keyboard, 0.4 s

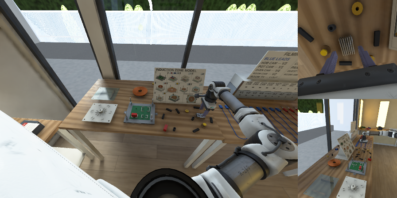R 399 568 475, 0 100 -1, 7 1 100, 56. Base. Camera 635, 0 68 73, 100 0 0

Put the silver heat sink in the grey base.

> d1 f27 s1 e1
